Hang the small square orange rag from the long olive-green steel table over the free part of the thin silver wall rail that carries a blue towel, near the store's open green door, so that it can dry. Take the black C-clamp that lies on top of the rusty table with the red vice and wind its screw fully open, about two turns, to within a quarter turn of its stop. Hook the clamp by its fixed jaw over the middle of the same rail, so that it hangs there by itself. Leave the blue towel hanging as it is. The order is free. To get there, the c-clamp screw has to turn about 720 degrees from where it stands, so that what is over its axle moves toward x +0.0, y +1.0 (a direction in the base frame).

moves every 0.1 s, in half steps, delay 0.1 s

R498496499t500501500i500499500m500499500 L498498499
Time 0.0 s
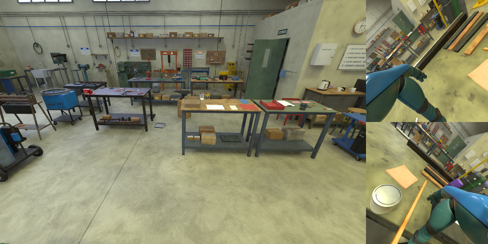C526 R860710104500600500519500598096t515488623i521606624m504606625e875686003 L772679171500600500481500402096t515512623i521394624m504394625e688657133

R489496511t500512501i500488501m500488500
R473496530t500512501i500485501
R454496558500502500500t500514501i500487500m500488500
R439496579t500512500i500489500m500488500
R429496590502504499500t500512500i500488500m500488500e524458616
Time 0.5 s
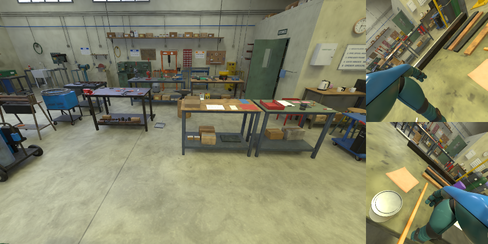C526 R853710113500600499520501598068t515505625i521587625m504590625e879680014 L772679170500600500481500402096t515512623i521394624m504394625e688657133

R428500592502504499500t500512500i500488500m500488500e510494628
R428508592t500511500i500488500m500488500e495532634 L497496497
R428516592502502499500t500510500i500493500m500488500
R429528588t500508500i500495500m500495500
R432542583t500503500i500497500m500495500
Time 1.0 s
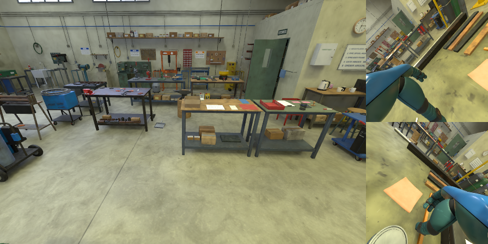C526 R837713135500600499522500597036t515521625i521572625m504572625e878685044 L772679171500600500481500402096t515512623i521394624m504394625e688657133

R438556575t500503500
R444564567t500506499i500495499m500496499
R453560556t500501500i500499500m500499500
R463550546
R476532527t500499500
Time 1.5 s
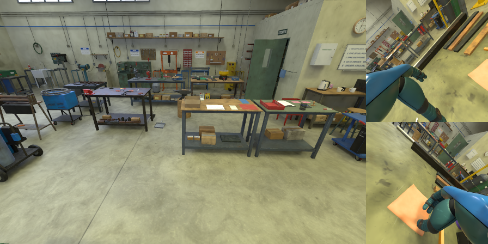C526 R825727151501600499522500598029t515525624i521568625m504569625e869696061 L772679171500600500481500402096t515512623i521394624m504394625e688657133

R487514512
hold
R498496499
hold
hold
hold
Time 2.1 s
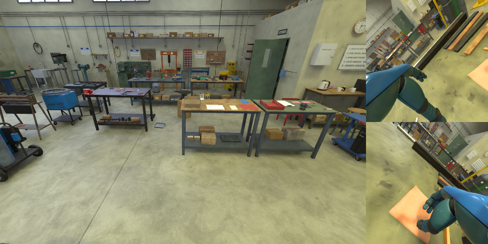C526 R824729152500600500522500598029t515525624i521569625m504569625e867698062 L772679170500600500481500402096t515512623i521394624m504394625e688657133

R497494497
R497494497500502500500
hold
hold
R498498499
R498506499
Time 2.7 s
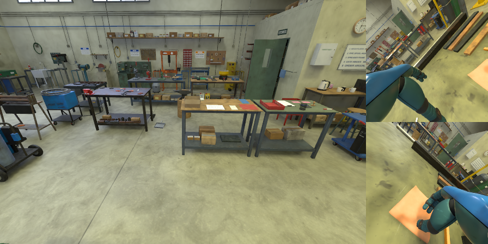C526 R824729152500600500523500597029t515525624i521569625m504569625e867698062 L772679170500600500481500402096t515512623i521394624m504394625e688657133

R498518499
R498530499
R499538498
R499542498500498500500
R499540498
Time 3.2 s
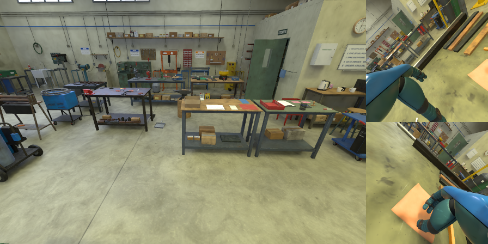C526 R824736152500600500523500597029t515525624i521569625m504569625e867701061 L772679170500600500481500402096t515512623i521394624m504394625e688657133

R498534499
R498524499
R498512499
hold
hold
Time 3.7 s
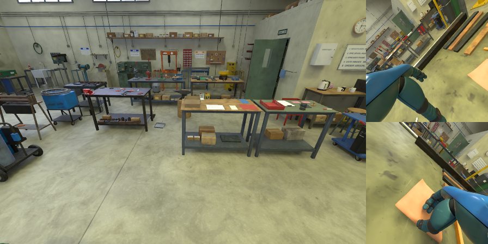C526 R824742152500600500522500598029t515525624i521569625m504569625e866704059 L772679171500600500481500402096t515512623i521394624m504394625e688657133

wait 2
R498500499
R498502499
R498506499
R499504498
R499506498
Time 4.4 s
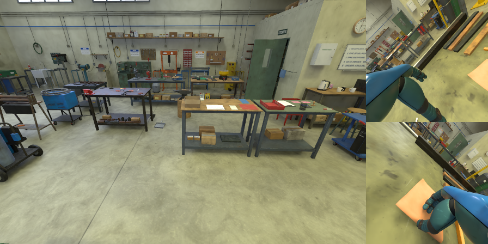C526 R824743152500600500522500598029t515525624i521569625m504569625e866704059 L772679170500600500481500402096t515512623i521394624m504394625e688657133

R499504498
hold
hold
Ri500501500
Rm500501500
hold
R498502499
hold
hold
R499504498
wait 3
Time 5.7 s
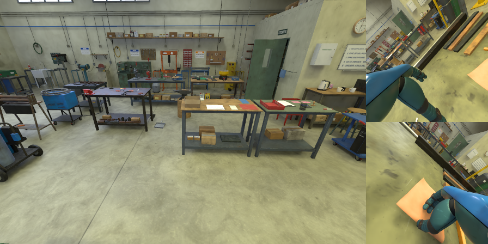C526 R824743152500600501522499598029t515525624i521569625m504569625e866704059 L772679170500600500481500402096t515512623i521394624m504394625e688657133

Ri500502501
Rm500501501
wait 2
Rt500504500i500495500m500495500
Ri500494500
Rt500504500i500494500m500495500
Rt500504500i500494500m500495500
Rt500504500i500494500m500495500
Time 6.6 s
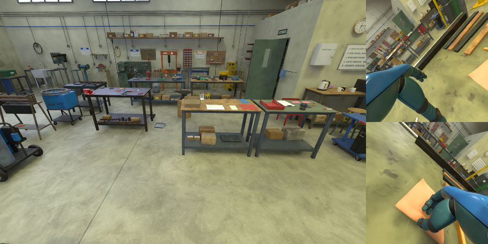C526 R824743152500600501522499598018t515529624i521562626m504563625e866704059 L772679170500600500481500402096t515512623i521394624m504394625e688657133

Rt500504500i500494500m500495500
R497506497498500501500t500504500i500493500m500495500
Rt500505500i500493499m500495500
Rt500505500i500493499m500495500
R499504498t500505500i500494499m500495500
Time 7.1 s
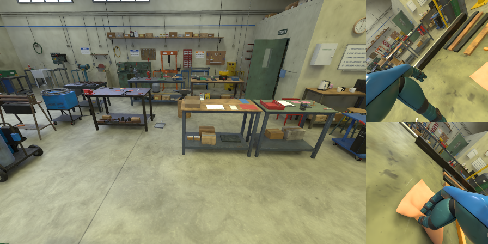C526 R824743152500600501522499598006t515534625i521554626m504555625e865704059 L772679170500600500481500402096t515512623i521394624m504394625e688657133

Rt500506500i500499500m500495500
Rt500502499m500495499
Rm500494500
Rt501512497i500494498m500497499
Rt502525492i499486494m500494496
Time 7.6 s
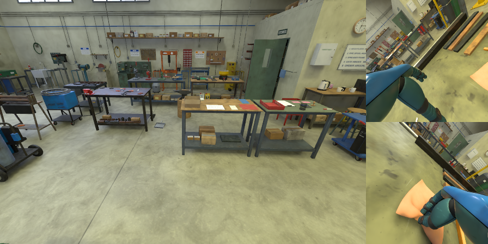C526 R824743153500600500522500598003t516534625i521553626m504550626e865704059 L772679170500600500481500402096t515512623i521394624m504394625e688657133

R499506496t503536485i498478490m501491494
Rt503536482i497477489m501490494
Ri497477488
Rt503536482i497476488m501489494
hold
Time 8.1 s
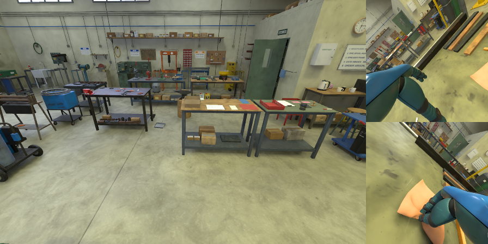C526 R824743152500600500522500598000t516538625i522551626m504550625e865704059 L772679170500600500481500402096t515512623i521394624m504394625e688657133

hold
Rt502536481m497490494
hold
R497492497 L484498502504498499500
R496470493 L460500505507496496500
R495438489 L426500510514492492500
R494406485 L397500510520488490500
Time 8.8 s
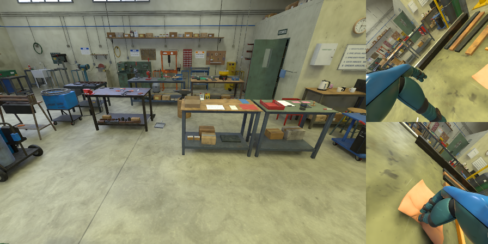C526 R824741152500600500522500598000t518538625i522552626m508549625e866703059 L768679171501600503482503402096t515512623i521394624m504394625e682659133

R491390484502500499500 L380498510524484489500
R493384483 L375500512524484489500
R498386484504498499500 L377502513523484487500e379516452
R502386485508498498500 L379504513523486487500
R505386486514496498500 L379502513524484489500
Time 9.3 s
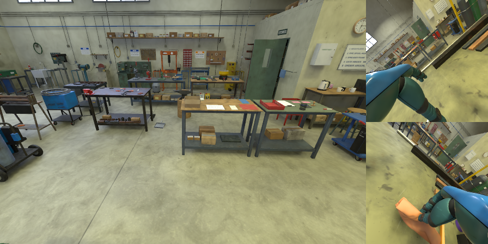C526 R823716149500600502521498598000t518538625i522552626m508549625e870693062 L741680175509597522495523403096t515512623i521394624m504394625e654663123

R505388488518496497500 L379502513522484490500
R508388490520494497500 L379502513524484489500
R510388491522494496500e517454493 L381504512524486489500e405492410
R510388491524492496500 L379504513524484489500
R512388491526494495500 L379502513524484489500
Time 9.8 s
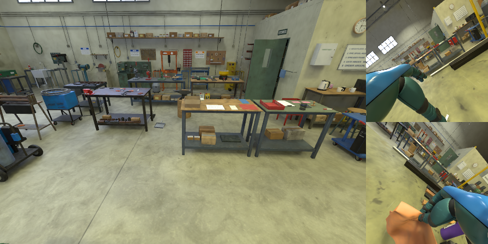C526 R825690147502598517517483597000t518538625i522552626m508549625e874683061 L714681180514590542510541409096t515512623i521394624m504394625e630663104

R512390491526494495500 L381502514524484489500
R512394491526494497500 L389502512524486489500
R511408493522494496500 L402502512520488490500
R511424493518494497500 L419502508516490491500
R507448496512496499500 L445500505511492495500
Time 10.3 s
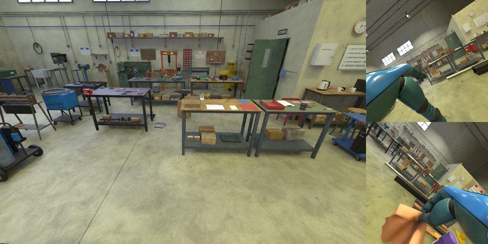C526 R827667146504593536511464592000t518538625i522552626m508549625e876675059 L688681184516579559524555420096t515512623i521394624m504394625e619655083

L473500501
hold
R502498499
hold
hold
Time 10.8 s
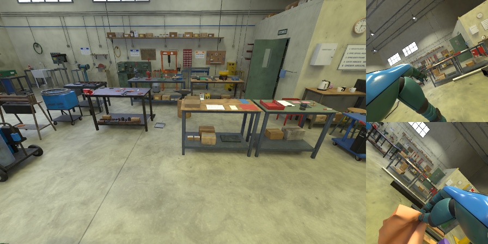C526 R828662146504592540510460591000t518538625i522552626m508549625e876675059 L683682185515577562527557422096t515512623i521394624m504394625e618653081

hold
R501498496 L501496496
L501494496
hold
hold
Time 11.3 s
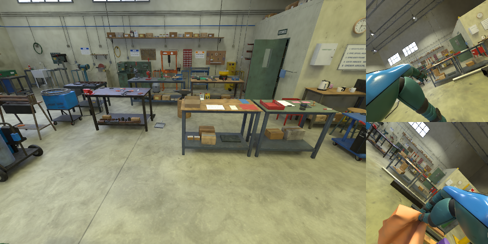C526 R828662146504592540510460591000t518538625i522552626m508549625e876675058 L683681184515577562527557422096t515512623i521394624m504394625e618653081

L499496498
hold
R501496498
hold
hold
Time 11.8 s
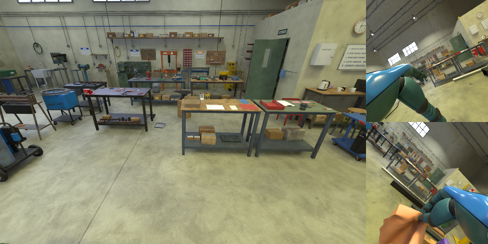C526 R828662146504592540510460591000t518538625i522552626m508549625e876675058 L683681184515577562527557422096t515512623i521394624m504394625e618653081

hold
hold
hold
hold
hold
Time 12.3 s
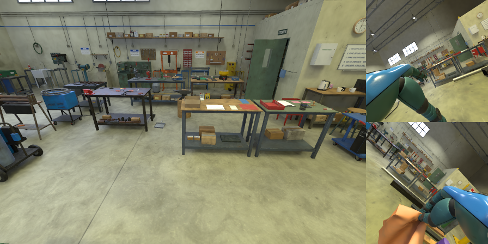C526 R828662146504592540510460591000t518538625i522552626m508549625e876675058 L683681184515577562527557422096t515512623i521394624m504394625e618653081

hold
hold
hold
hold
hold
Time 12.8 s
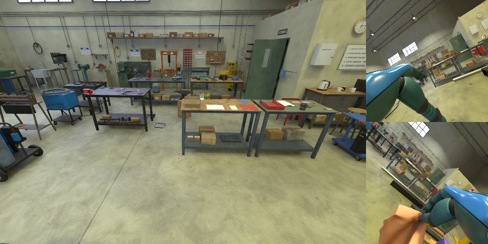C526 R828662146504592540510460591000t518538625i522552626m508549625e876675058 L683681184515577562527557422096t515512623i521394624m504394625e618653081

hold
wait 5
R499492498 L499490498e500488500
R499478498e500478500 L499476498e501476502
R501460498e500462500 L499460498e501460502
R501446496e500448500 L501446496e501452502
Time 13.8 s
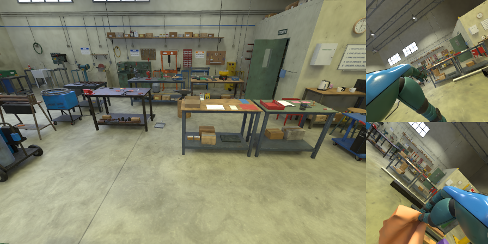C526 R828659146504592540510460591000t518538625i522552626m508549625e876671058 L683678184515577562527557422096t515512623i521394624m504394625e618649081

R501434496e499442504 L499436496e500446500
R499432496e500440506 L499430496e500444500
R499440498e499446502 L499440498e501448502
R499446498e501448502 L501444498e501450502
R501450498e500454500 L501452498e501456502
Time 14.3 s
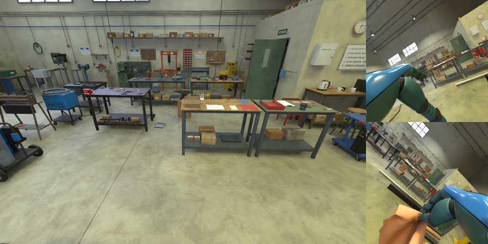C526 R828645146504592540510460591000t518538625i522552626m508549625e876658059 L683664184515577562527557422096t515512623i521394624m504394625e618636081

R501454498e500458500 L499454498e501460502
R501456496e498460501 L499456496e501460502
R499452498e500454500 L499450498e501456502
R499456496e500458500 L501456498e499458502
R499468498e501466496 L501468498e499468504
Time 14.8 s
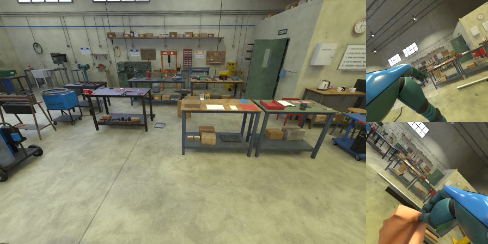C526 R828634146504592540510460591000t518538625i522552626m508549625e876647059 L683654184515577562527557422096t515512623i521394624m504394625e618625081

hold
R501496498
hold
L499496498
hold
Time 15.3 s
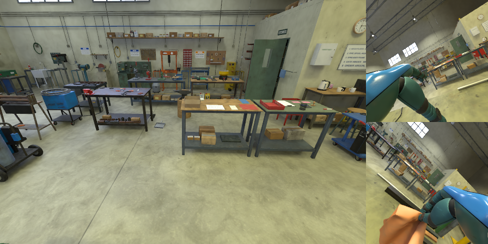C526 R828633146504592540510460591000t518538625i522552626m508549625e876645058 L683652184515577562527557422096t515512623i521394624m504394625e618623081

hold
hold
hold
hold
hold
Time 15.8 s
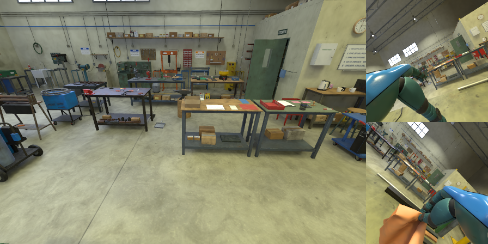C526 R828633146504592540510460591000t518538625i522552626m508549625e876645058 L683652184515577562527557422096t515512623i521394624m504394625e618623081

B498501501
B492507505
B481515512
B470525520
B461531526
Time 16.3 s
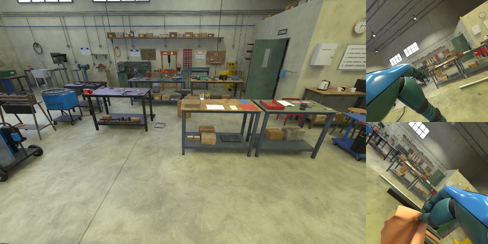C526 R821634144502592540508460592000t518538625i522552626m508549625e869645057 L674652178512577562529557423096t515512623i521394624m504394625e609623071

B454537530
R484492494501500498500 B449539532
B449540532
B452537531
B458532528
